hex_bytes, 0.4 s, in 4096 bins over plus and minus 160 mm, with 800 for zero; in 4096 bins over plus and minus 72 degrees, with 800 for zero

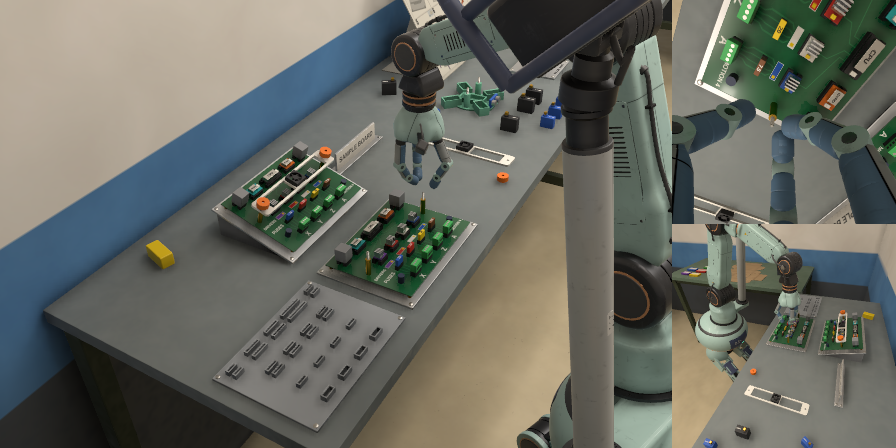R 115 705 1116, 0 100 0, -85 0 53, 16, tips 0 -33 147, 6 3 145, -7 3 145. Base. Camera 820, -3 59 81, 100 6 0

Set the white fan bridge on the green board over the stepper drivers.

800800800800800800D728007D17FA800800800800800800800800800
